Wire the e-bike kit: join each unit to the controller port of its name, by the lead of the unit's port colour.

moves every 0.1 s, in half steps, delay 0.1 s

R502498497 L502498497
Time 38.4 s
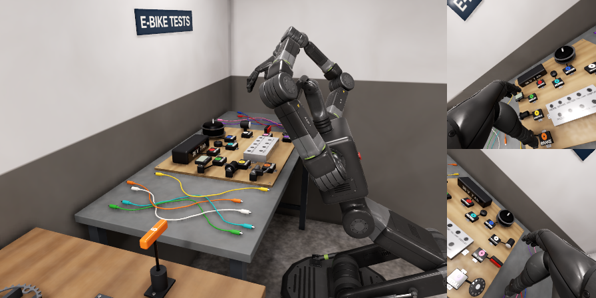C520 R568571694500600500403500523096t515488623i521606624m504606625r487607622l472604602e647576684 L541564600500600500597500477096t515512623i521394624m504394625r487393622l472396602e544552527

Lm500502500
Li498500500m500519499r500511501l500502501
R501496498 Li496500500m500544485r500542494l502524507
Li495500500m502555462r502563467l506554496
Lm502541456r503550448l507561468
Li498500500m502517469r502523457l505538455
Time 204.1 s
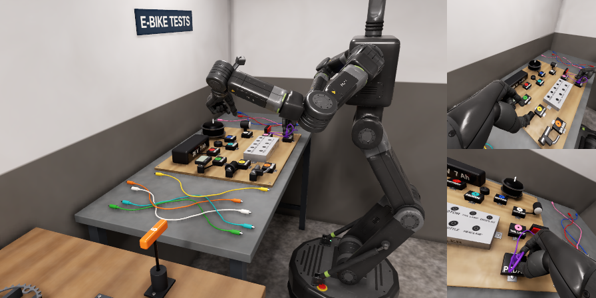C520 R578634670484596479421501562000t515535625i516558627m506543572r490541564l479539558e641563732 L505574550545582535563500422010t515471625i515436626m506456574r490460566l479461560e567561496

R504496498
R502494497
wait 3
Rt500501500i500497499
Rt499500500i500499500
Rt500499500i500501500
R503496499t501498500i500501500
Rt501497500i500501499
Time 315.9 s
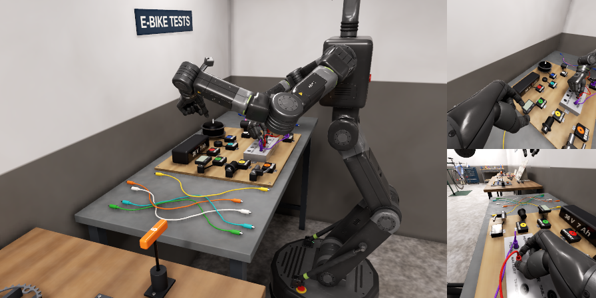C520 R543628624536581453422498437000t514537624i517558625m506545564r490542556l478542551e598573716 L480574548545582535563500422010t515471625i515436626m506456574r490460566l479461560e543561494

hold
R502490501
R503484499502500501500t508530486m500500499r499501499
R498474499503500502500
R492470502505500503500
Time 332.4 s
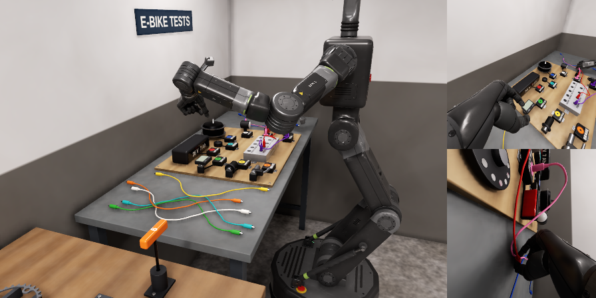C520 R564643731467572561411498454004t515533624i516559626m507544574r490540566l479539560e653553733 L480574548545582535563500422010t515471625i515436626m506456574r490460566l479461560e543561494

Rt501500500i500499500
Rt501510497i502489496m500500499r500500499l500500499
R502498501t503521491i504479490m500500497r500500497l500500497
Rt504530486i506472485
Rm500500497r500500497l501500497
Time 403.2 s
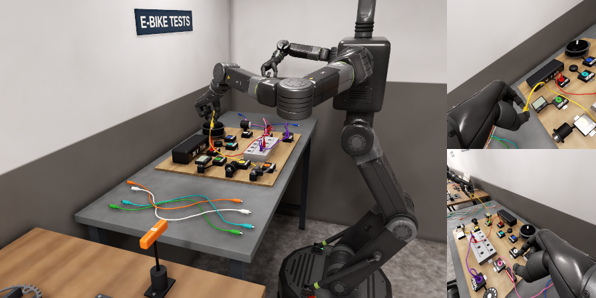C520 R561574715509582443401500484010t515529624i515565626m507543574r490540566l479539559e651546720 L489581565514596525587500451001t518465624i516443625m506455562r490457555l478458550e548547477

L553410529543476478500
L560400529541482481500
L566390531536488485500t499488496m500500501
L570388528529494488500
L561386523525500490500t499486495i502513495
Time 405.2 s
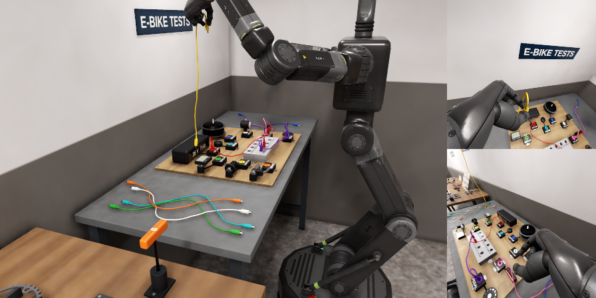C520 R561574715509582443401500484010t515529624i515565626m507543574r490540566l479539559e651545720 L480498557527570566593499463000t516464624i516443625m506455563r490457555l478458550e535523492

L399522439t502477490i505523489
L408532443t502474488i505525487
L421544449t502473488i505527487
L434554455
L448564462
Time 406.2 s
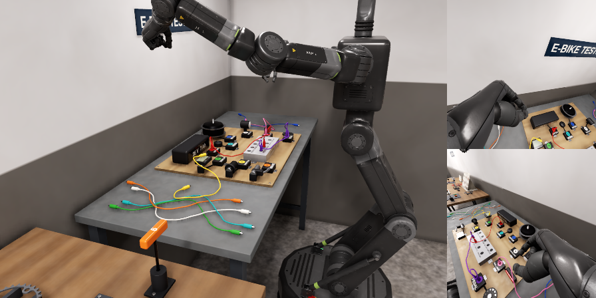C520 R561574715509582443401500484010t515529624i515565626m507543574r490540566l479539559e651545720 L454515541526571566593500463000t515460625i517448626m506457574r490460566l479461559e530520503

L503498499t503475489i505526488m500500497r500500497l501500497
Lt501484494i502516493m500500497r500500497
Lt501494498i501506498m500500497r500500497l501499497
Lt501498499i500502499m500500497r500500497
Lt501497499m500500497r500500497l500500498
Lt501496498m500500497r500499498l500500499
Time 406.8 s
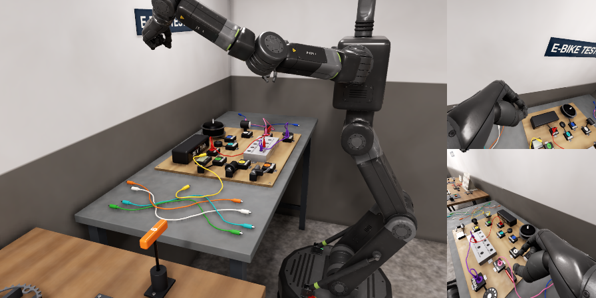C520 R561574715509582443401500484010t515529624i515565626m507543574r490540566l479539559e651545720 L454515542526571566593500464000t514460624i518449626m506457569r490460561l479460555e530520503

hold
Lm500499500r500499500
hold
Lt500497499m500500501
hold
Ll500500501
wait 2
B500501501
Lt501497499 B501506503
L504498498 B503514507
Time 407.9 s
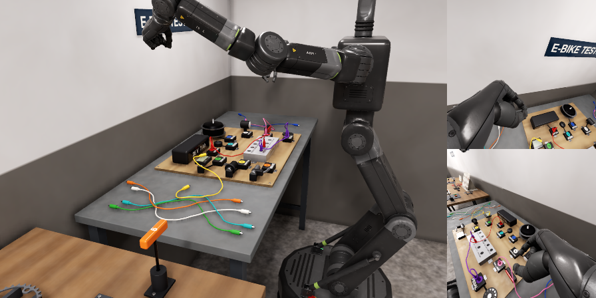C520 R560574714509582443401500484010t515529624i515565626m507543574r490540566l479539559e651545720 L454515541526571566593500464000t514460624i518449625m506456568r490459560l479460555e530520502

B505524511
B506533516
B508542521
B509549524
B510556527
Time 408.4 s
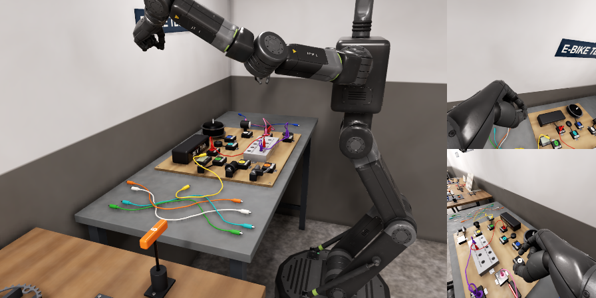C520 R545574697512582444402500479010t515529624i515565626m507543574r490540566l479539559e633545705 L449515518522571567595500469000t514460624i518449625m506456568r490459560l479460555e526520480

B510560529
B511564532
Li501503499 B512566533
B512567534
Li500503499 B512568534
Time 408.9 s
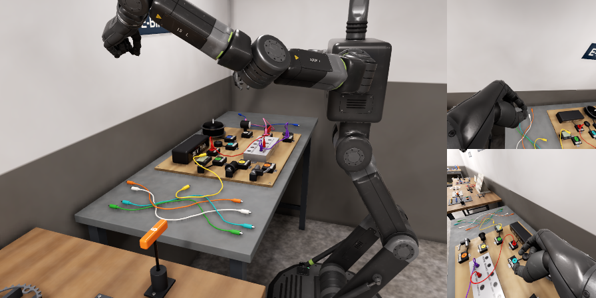C520 R517574659518582446405500468010t515529624i515565626m507543574r490540566l479539559e603545676 L441515470515571569598500479000t514460624i518449625m506456568r490459560l479460555e523520440

B511566532
B511563531
B510558529
B510554527
B508547523
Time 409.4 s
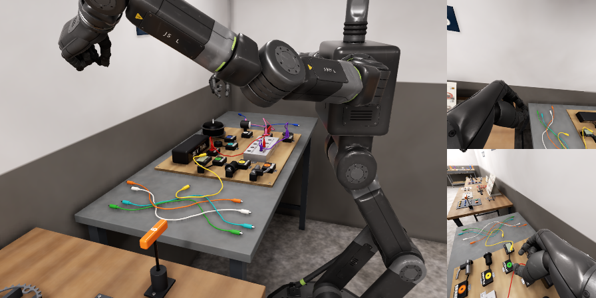C520 R494574616524582448410500457010t515529624i515565626m507543574r490540566l479539559e577545644 L439515420507570571600500491000t514460624i518449625m506456568r490459560l479460555e524521401

B507539520
B506532516
B505523511
B503513506
hold
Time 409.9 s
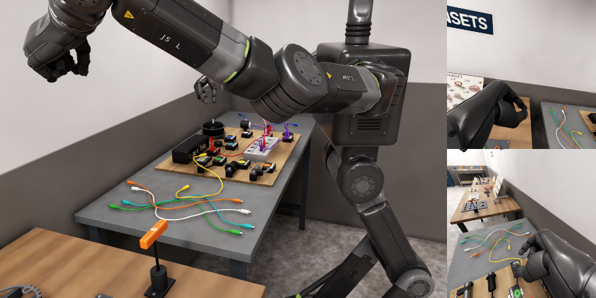C520 R483574593527582450412500452010t515529624i515565626m507543574r490540566l479539559e567545629 L440515394503570571600500497000t514460624i518449625m506456568r490459560l479460555e525521383

hold
hold
Li501503499
L502500494
hold
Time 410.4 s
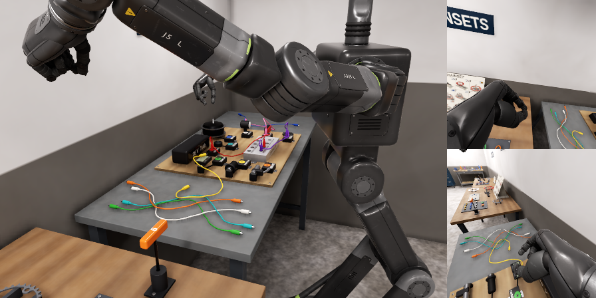C520 R483574594527582450412500452010t515529624i515565626m507543574r490540566l479539559e566545629 L440514395503571571600500497000t514460624i518449625m506456568r490459560l479460555e525520383

hold
hold
hold
R503506499507508504500 L507518519497508501500
R500514496515518507500 L509540534497518501500t501500499i500499500m500500501r500500501
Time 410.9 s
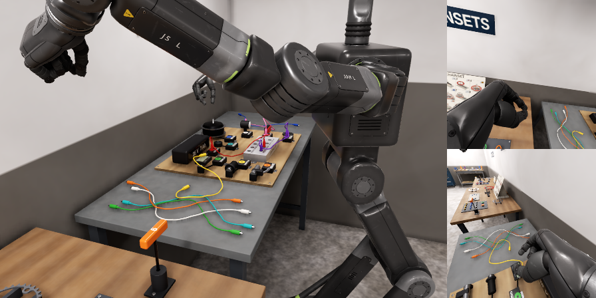C520 R483574593527582450412500452010t515529624i515565626m507543574r490540566l479539559e567545629 L440515395503571571600500497000t514460624i518449625m506456568r490459560l479460555e525521383

R501526491522528510500 L512566551494528501500t500507500i499492501m500500504r500500502l500501502
R499530490528534511500 L515580562494534501500t500513500i498486501m500500506r499500504l500502503
R499538487536540511500 L518596576492542502500i498487500
R497540486538544510500 L519604586492546502500i498492499r500500502l500500502
R496544483541546507500 L518610590491548503500r500500502
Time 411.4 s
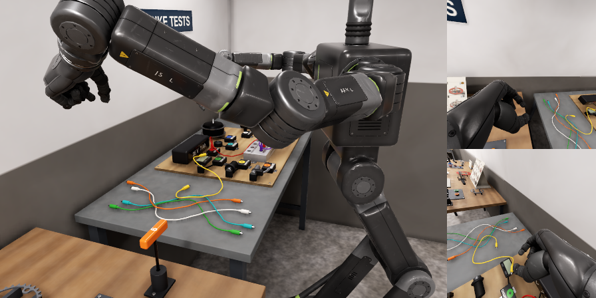C520 R481582592509593465403501477010t515529624i515565626m507543574r490540566l479539559e577540631 L444533409520575564595500470010t514471624i516435626m506456574r490459564l478462558e523535383

R495544485540546504500 L519610588492548505500t500500501i499499500l501499501e488554518
R492544483542546501500 L521610590492548505500r500501501l501500501
R490544486543548499500 L520608587492546505500r500501501
R488544485543548497500 L519598581494542506500
R489546488542548494500 L517588570496538507500
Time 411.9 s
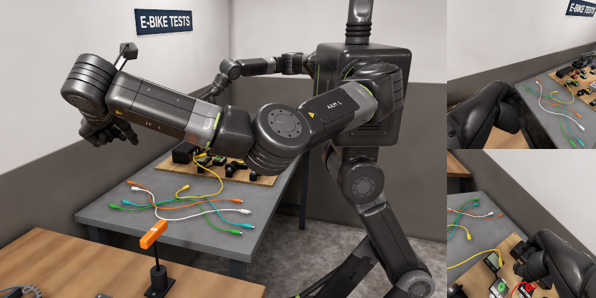C520 R479594589501600497401501515010t515529624i515565626m507543574r490540566l479539559e568547629 L449560430539580546577500436012t514472625i515434626m506456574r490460566l479461559e519548390

R487546487541548488500 L515566555497530505500
R487546487540548485500 L513550539498522503500t501499500
R487548487539548480500 L509524520
R489548488538548477500e396548421 L505508508499504502500
R489548488536548473500e400540414
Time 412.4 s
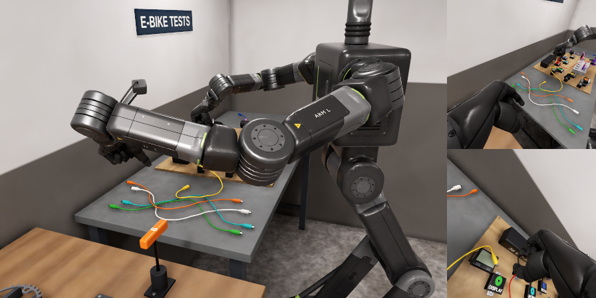C520 R476605587516595526415500552010t515529624i515565626m507543574r490540566l479539559e545561615 L451574440545582536563500422011t515471625i515434626m506456574r490460566l479461560e517553394

R487548487535546472500e406524413 L503496499
R489548488529542473500e409488420
R489538491523536475500e417460430
R492526497517530480500e435460442
R496518500511520486500e457476456
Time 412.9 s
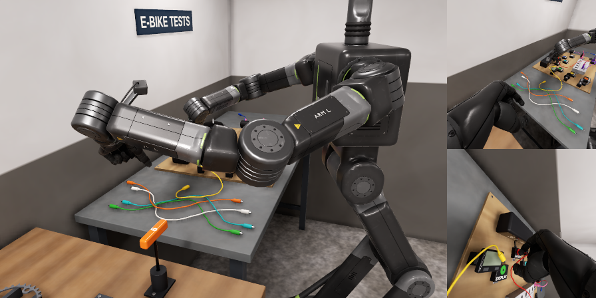C520 R474616585547580537438500578010t515529624i515565626m507543574r490540566l479539559e524559597 L451574440545582536562500422011t515471625i515434626m506456574r490460566l479461560e518553394

R500510500506512494500e477490473
R502502501501504498500
hold
hold
hold
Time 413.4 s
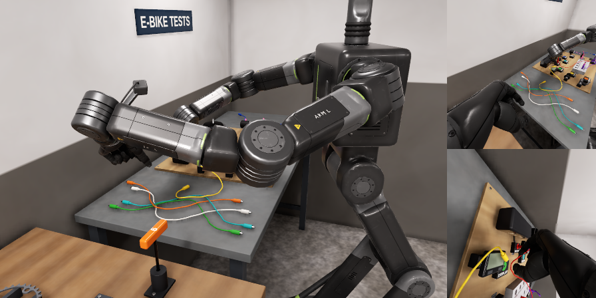C520 R474617585553577536444500583010t515529624i515565626m507543574r490540566l479539559e522557594 L451574440545582536562500422011t515471625i515434626m506456574r490460566l479461560e518553394

hold
hold
hold
R502498504
hold
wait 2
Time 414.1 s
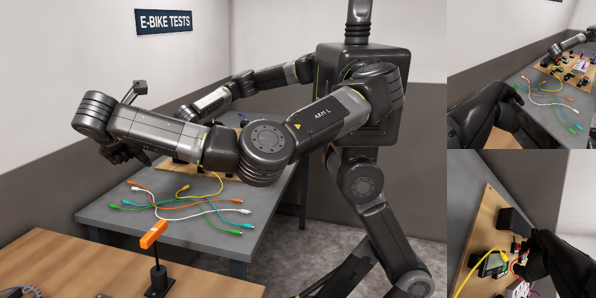C520 R474618585553577536444500583010t515529624i515565626m507543574r490540566l479539559e522557594 L451574440545582536562500422011t515471625i515434626m506456574r490460566l479461560e518553394

R501518498510500488500
R497538498520502477500e467518436
R494554494525502469500e462526411
R493548496523502472500
R498536496515502481500
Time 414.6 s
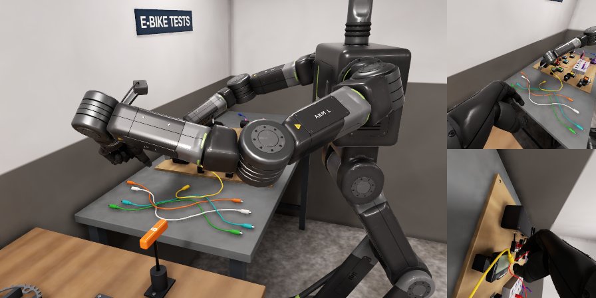C520 R473627585567559545445498583010t515529624i515565626m507543574r490540566l479539559e516562581 L451574440545582536562500422011t515471625i515434626m506456574r490460566l479461560e518553394

R503522499
R503508502502500501500
hold
R503500502
hold
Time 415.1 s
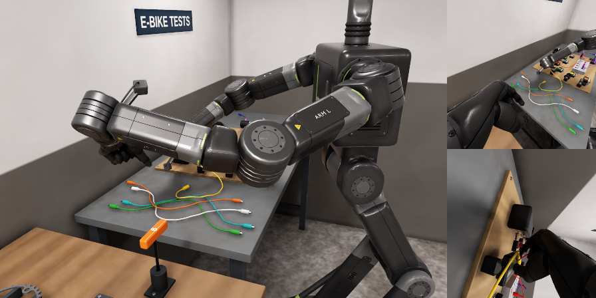C520 R473628585568557546445497584010t514529624i515565626m507543574r490540566l479539559e515564576 L451574440545582536562500422011t515471625i515434626m506456574r490460566l479461560e518553394

hold
Rt501505500i500494500
hold
Rt501505500i500494500
Rt501505500i500498499
hold
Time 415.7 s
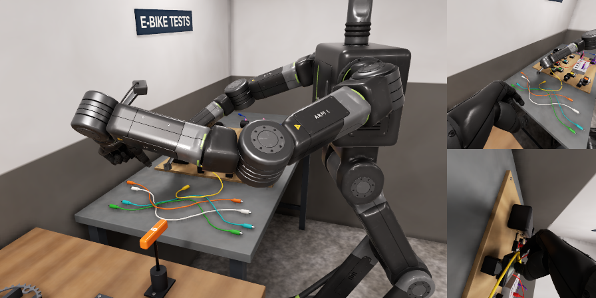C520 R473628585568557546445497583004t514534624i515561626m507543574r490540566l479539559e515564577 L451574440545582536562500422011t515471625i515434626m506456574r490460566l479461560e518553394

Rt501505500i500499499
Rt501505500
Rt502510497i502488497m500500499r500500499l500500499
Rt503518492i504479492m500500497r500500497l500500497
Rt502512495i502484495
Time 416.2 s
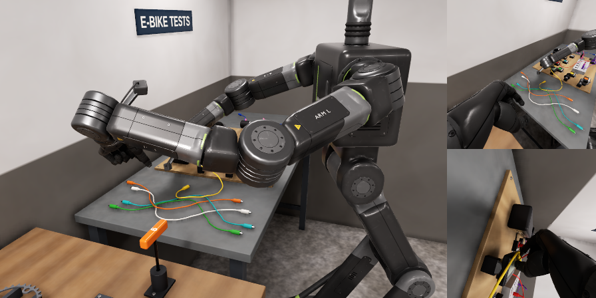C520 R473628585568557546445497584000t514538624i516560626m507543573r490540565l479539558e515564577 L451574440545582536562500422011t515471625i515434626m506456574r490460566l479461560e518553394

Rt502515494i503482493m500500497r500500497l501500497
Rt502518493i503480492m500500497r500500497l501501498
Rt502515494i503483493m500500497l501501498
Rt503518493i504481492m500500497r499500497l500500498
Rt503521491i504478490m500500497l500500498
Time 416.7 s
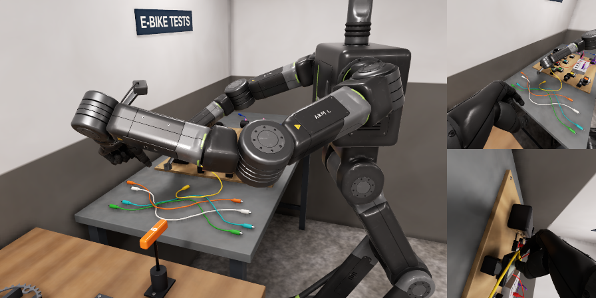C520 R473628585568557546445497584000t514537624i516559625m507544568r490540560l479540554e515564577 L451574440545582536562500422011t515471625i515434626m506456574r490460566l479461560e518553394

Rt503524490i504475489m500500497r500501497l500500498
Rt504526488i503473487m500500497l500501498
Rt506527487i502471485m500500497r500501498
Rm500501498r499501498l500501499
Rt508527487i505472486l500501499
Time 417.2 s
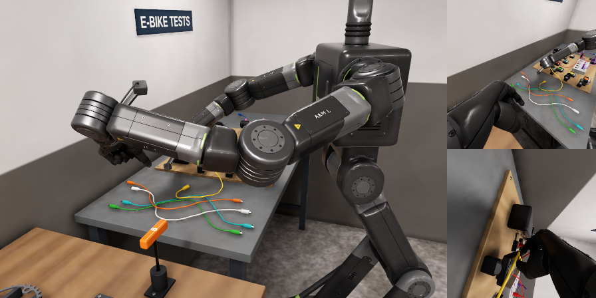C520 R473628585568557546445497584000t512538623i516559625m507544563r490541557l479541552e515564576 L451574440545582536562500422011t515471625i515434626m506456574r490460566l479461560e517553394

hold
R503494502t509527487r500502499
R504478500497498501500
R506458502494498506500e498460532
R516440505488494518500t507520492i503478491m500501499e508432569
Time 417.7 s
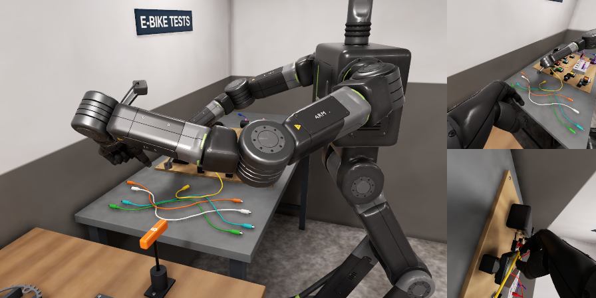C520 R473625585567558546444498583000t513538623i517559625m507545563r490543556l478542551e515561580 L451574440545582536562500422011t515471625i515434626m506456574r490460566l479461560e518553394

R530434510479488529500t507515494i502482493e528424601
R543440511472484537500t507519493i503480492e553440617
R547444511467484540500t505522491i505477490e573452619
R548448514464482541500t503525489i505474488
R550452515461482542500t501527487i506471486
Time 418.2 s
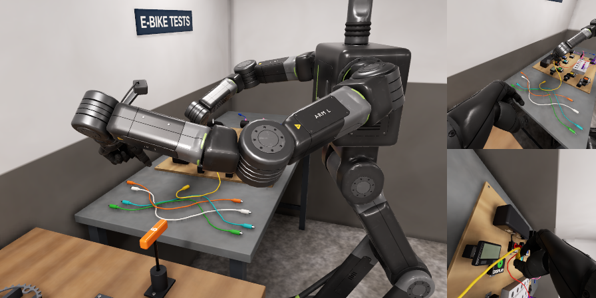C520 R481612587540584537435498576000t519538624i516559625m507546562r490543556l478542551e529547606 L451573440545582536562500422011t515471625i515434626m506456574r490460566l479461560e518553394

R551458514460482541500
R553462513459482538500t500527487
R558468514460482536500
R560474515457482537500
R563480517456482536500
